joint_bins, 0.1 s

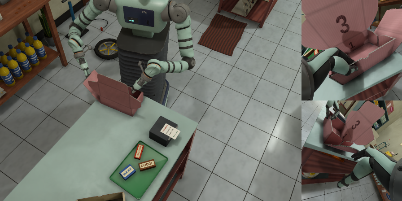R joints 9 43 -2 126 75 -78 17, 435 -239 881, 17 12 -98, 80 57 21, 81, tips 13 -7 104, 17 86 105, 3 86 105. L joints 29 25 -25 114 61 -89 66, 464 55 862, -11 -40 -91, -97 25 0, 0, tips 14 -34 104, 17 -43 105, 6 -43 104. Torso joints 237. Base. Camera 1463 382 2180, -58 -13 -80, -23 97 2

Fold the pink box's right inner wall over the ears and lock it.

129 121 127 134 120 128 133 255 128 128 128 128 128 128 128 128 128 128 128 128 128 128 127 128 0 128 128 128 128 128 128 128 128 128 128 128 128 128
